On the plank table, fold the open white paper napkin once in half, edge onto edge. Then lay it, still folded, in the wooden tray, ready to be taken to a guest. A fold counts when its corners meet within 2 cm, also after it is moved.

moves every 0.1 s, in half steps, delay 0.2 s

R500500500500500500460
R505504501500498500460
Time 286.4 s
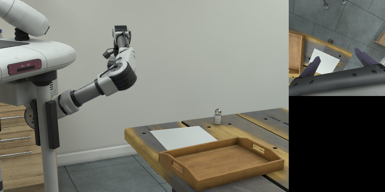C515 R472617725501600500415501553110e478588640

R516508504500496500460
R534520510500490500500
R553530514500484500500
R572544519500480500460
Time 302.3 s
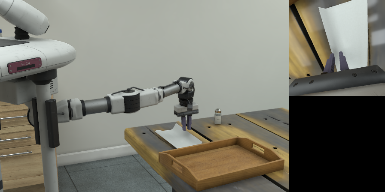C515 R551679742507600503407507464023e483624677

R509494504
R503482501
R493476497
R474490488499500503500e516486453
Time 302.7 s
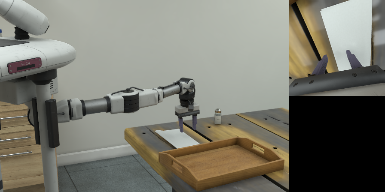C515 R553679743508600503407509464060e482624680

R456512482499500505500
R455536480496500509500
R464548487497500511500
R477550493498500508500
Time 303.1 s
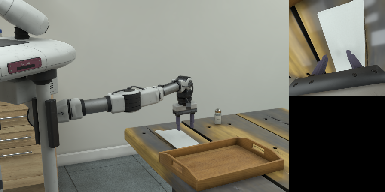C515 R548678741507600502407507464060e484622672

R489542493497500507500
R495532499
R498522501
R500510500
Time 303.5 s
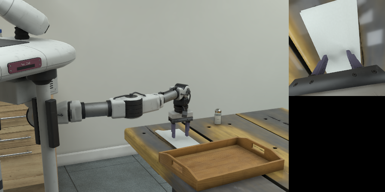C515 R543687739501600501407501464060e485627668

hold
hold
R499506498500498500500
R496508500500494500500
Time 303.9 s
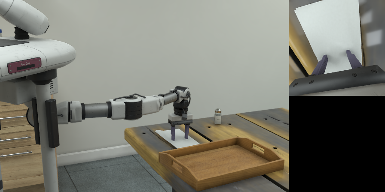C515 R542690739500600500407500464060e485628669

R491508501500486500500
R488508503501478502500
R483508503499472503500e500496493
R481508504498466501500
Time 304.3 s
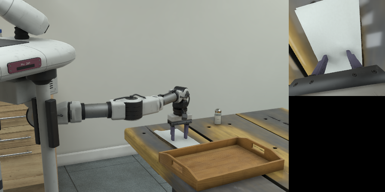C515 R541690739501600500410501457060e485629667

R480508505500462500500
R479508504501462502500
R479508504501462502500
R479508504500462500500
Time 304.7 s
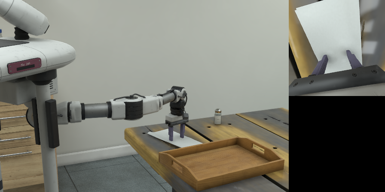C515 R538690740501600500420501439060e486628666

R477508505500462500500
R479508504500462500500
R479508504500462500500e503498493
R480508505501462502500e501500495
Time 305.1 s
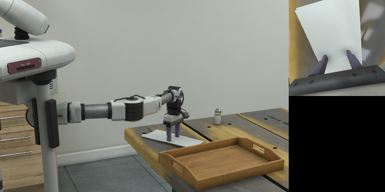C515 R534690740501600500442500418060e486628663

R480508505501462502500e501502495
R477510505500462500500e501502490
R477510505500462500500e501500490
R477510505501462502500
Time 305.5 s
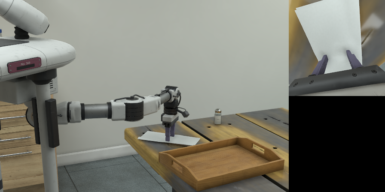C515 R530690741500600500467500406060e486628662

R478510506501462502500
R478510506501462502500
R478510506501462502500
R479510504501462502500
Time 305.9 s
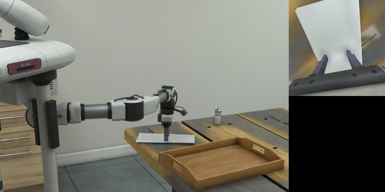C515 R526690742501600500493500400060e487627661

R479510504501462502500
R480510505501464502500e504500495
R480510505501470502500
R483510506501474502500
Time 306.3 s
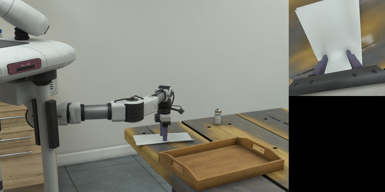C515 R522690743500600499520499402060e487628660

R488510503501482502500
R492510502501488502500
hold
hold
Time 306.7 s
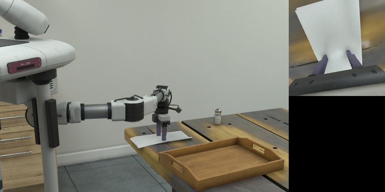C515 R519690743500600499535499406060e487628660

hold
R497508502504502500490
R494502501506504499500
R493494500512510497500
R492486498517516494500
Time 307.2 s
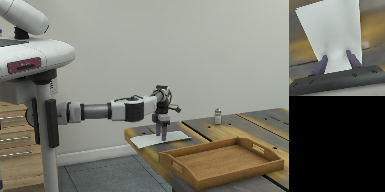C515 R519690744501600500536500407060e487628659

R487478494521522492500
R480474491524524490500e503492435
R477476488524524490500
R476480487524526490500
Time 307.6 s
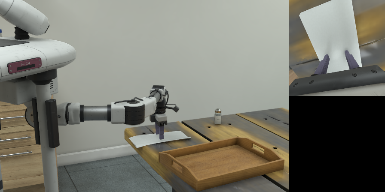C515 R517688743505599509528507404050e488628650

R474484488524526490500
R473486486526526489500
R471486487526526489500
R471488487524524490500
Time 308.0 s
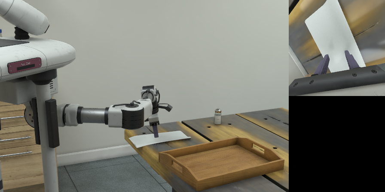C515 R512683741517595527510526404050e487628636

R470492485524524490500
R470494485524526490500
R470496485524526490500
R468498486524526490500
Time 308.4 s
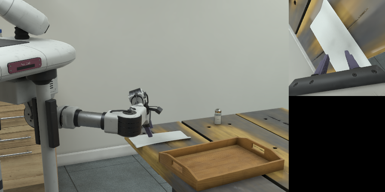C515 R505681738530587540495543410050e484631624

R468500486523526488500
R470500485523526488500
R470502485526526489500
R469504484526526489500
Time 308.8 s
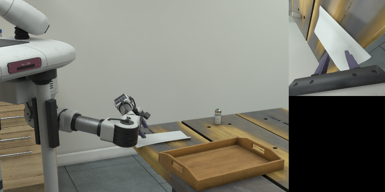C515 R498680735545576548483559421050e482639617

R468506486524526490500
R470506485523526488500
R471510487523526488500
R471512487526524489500
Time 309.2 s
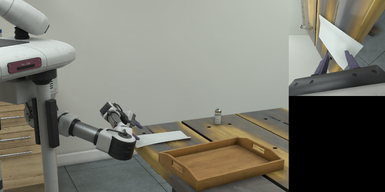C515 R492680732558564551476573436050e478650614

R471516487526524489500
R474518488523526488500
R478522490523526488500
R480526491523526488500
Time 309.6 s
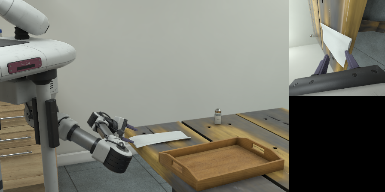C515 R485683729573547549472586458050e474663616

R490528495524524490500
R500530500523522491500
R516528507516518492500
R530522510510512494500
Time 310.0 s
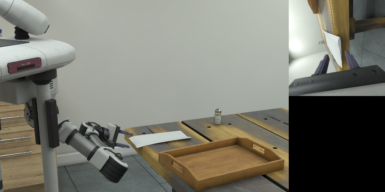C515 R481687727583535543473593477050e469675621

R539512514505506497500
R540504516
R532500514
R521498508500500500500
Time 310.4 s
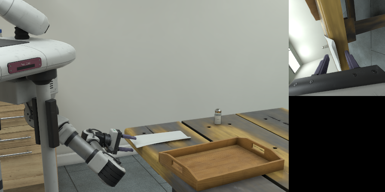C515 R486692729590526536476597490050e467680624

R509498504
hold
hold
R497498507500504500460
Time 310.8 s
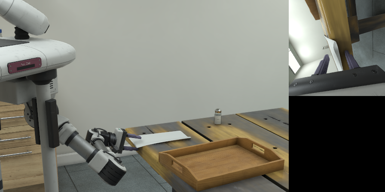C515 R491692731590526536476597491050e468679625

R496498512500506500460
R494496513500506500460
R495494510500506500500
R495494508500502500462
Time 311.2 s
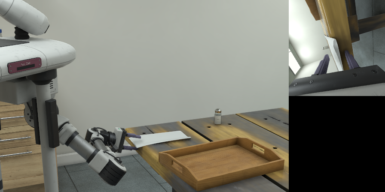C515 R491692733590526534476597491050e468680627

R500490504
hold
R500496500
hold
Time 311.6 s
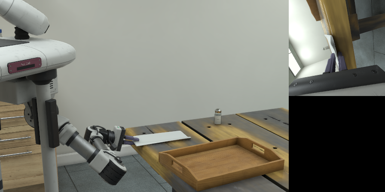C515 R490690734591526532476597492008e468681630

hold
hold
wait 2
R500492500499500503500
R501484502
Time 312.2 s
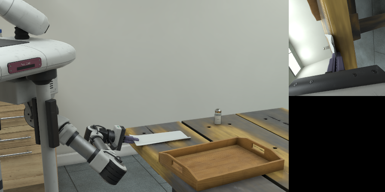C515 R490690734591526532476597492002e468681630

R504468502499500505500
R508454502496500509500e513486513
R514434503497500514500e519480519
R521422508496500516500e522476529
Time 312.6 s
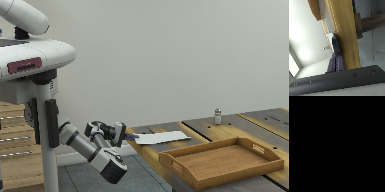C515 R490685734590529532472596491002e468681631

R533412513494500518500
R544408515493500519500
R553410517494500520500
R556412520494500520500
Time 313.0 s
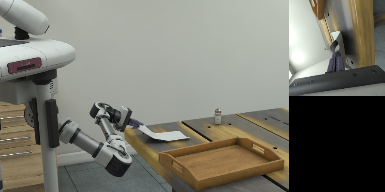C515 R496668736586541530461591487002e473676637

R562416521494500520500
R565420522494498520500e530430542
R568424524494498520500e528424542
R571424525494500520500
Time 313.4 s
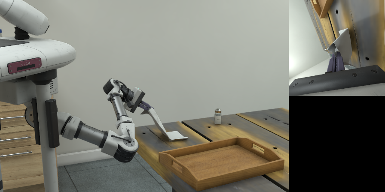C515 R509650741579555527448583482002e480665647

R572428526494500520500
R573430524495498519500
R577428514497498511500
R580426501501496502500
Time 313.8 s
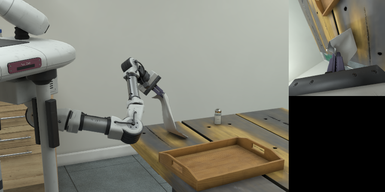C515 R524634746569568524436573478002e485648657

R580430482502496496500
R582436462501496495500
R581444444500496496500e507458465
R577452434501496497500
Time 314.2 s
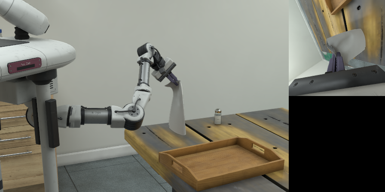C515 R541619745567570526434571476002e486635661

R575460427502496496500
R573468423502496496500
R573474420501496497500
R571478417501496497500
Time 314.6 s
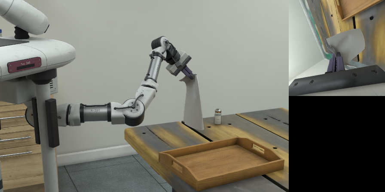C515 R557609731567568528437573474002e487628653

R570484415501496497500
R570490415502496496500
R572494414502496496500
R572498414501496497500e496484467
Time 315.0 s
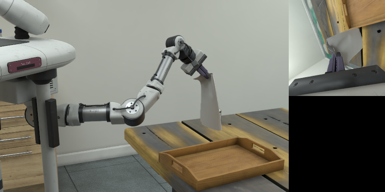C515 R572605713567567531439574473002e488626645

R570502415501496497500e498476471
R569504416501496497500
R567506425502496496500
R562510432
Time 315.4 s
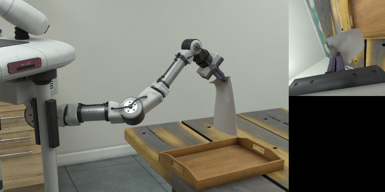C515 R588605695567566533441575471002e487622639

R551512446501498497500
R540510457501498497500
R528506473
R518504484
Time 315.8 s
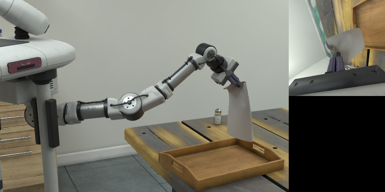C515 R600607681568564535443576471002e487618638

R508502493
hold
hold
hold
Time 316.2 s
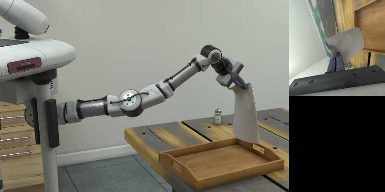C515 R603607678568564536443577471002e487615639

hold
R500500500500498500500
hold
hold
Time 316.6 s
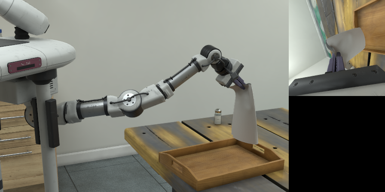C515 R603608678568564536443577471002e487615639

hold
hold
hold
hold
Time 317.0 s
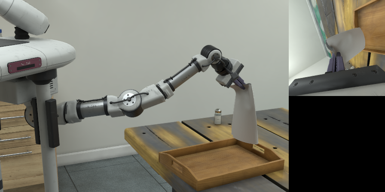C515 R603608678568564536443577470002e487615639

hold
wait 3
R502508499
R502516499
R503530498
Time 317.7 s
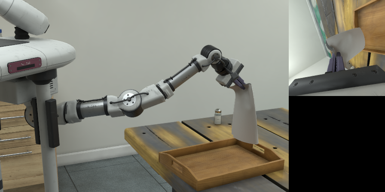C515 R603608678568564536443577470002e487615639

R504542495
R504556491
R499558487
R485550483
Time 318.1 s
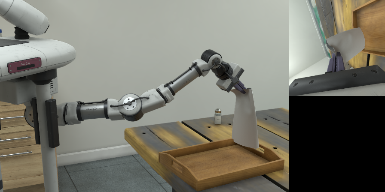C515 R604613677568564536443577470002e487620638

R471538480499500503500
R462530476498500504500e488546453
R456526473497500507500
R450530472495500508500
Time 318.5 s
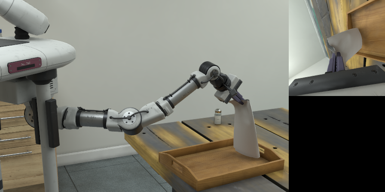C515 R601624674568564536443577470002e486632631

R446534472495500508500
R443542471496500509500
R440548471495500510500
R440556471495498510500
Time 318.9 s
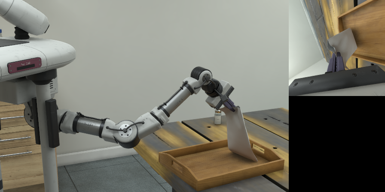C515 R590631669565568534440573469002e483642621

R440560471495498510500
R443564471495500510500
R446566472495500510500e467550469
R449568475495500510500
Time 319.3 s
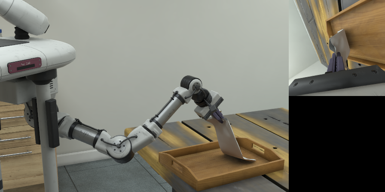C515 R578642663560573532435568466002e477654614

R450570476495500510500
R452574478495500510500
R456574478495500510500
R460574480495498510500
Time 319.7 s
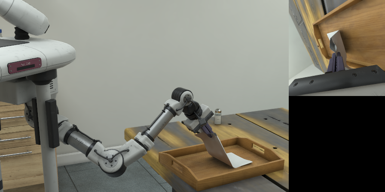C515 R568654658556578529431563464002e469665608

R464570482496498509500
R470560485498500508500
R477548488497500507500e476522491
R486534492
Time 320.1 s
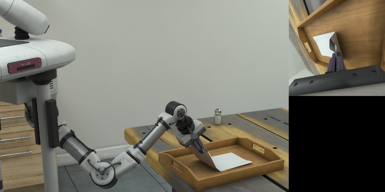C515 R558672653550583526427556462002e462676606

R492522495498500504500
R496510498
hold
hold
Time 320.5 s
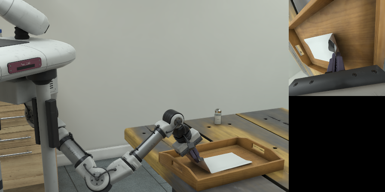C515 R554679651547585525425553461002e458679605

hold
R493500497498500504540
R487500494495500510540
R483500492492500514540
R484502493492500514540
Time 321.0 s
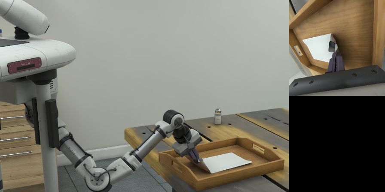C515 R554680651546586524424552460002e458679605

R487502494494500513533
R491500496496500509500
R493498497497500507500
R493494497
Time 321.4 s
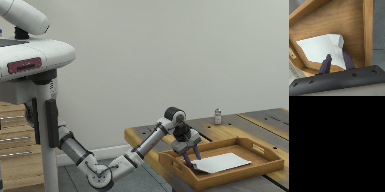C515 R550680649537591520420542458044e460676605

R492486495
R491474494e500480481
R487454494e504458465
R486434492e508434451
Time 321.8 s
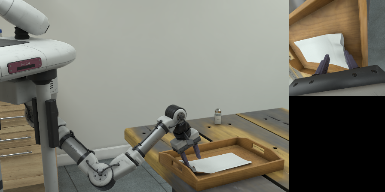C515 R549679648535592518418539458048e461675604

R486418492e510414447
R490408495e511398449
R496414500e510398459
R501430502e509420476
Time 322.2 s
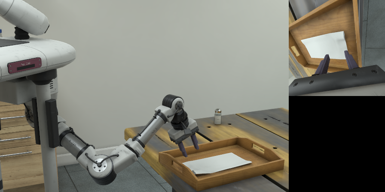C515 R546666647535592518418539458048e462662595

R503452501e507444489
R503470501e503466493
Re500484496
hold
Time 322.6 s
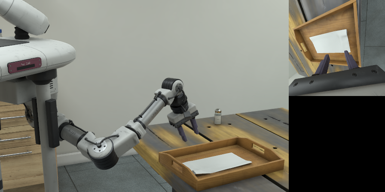C515 R546652647534592518418539458048e464644589

R500500500
hold
hold
hold
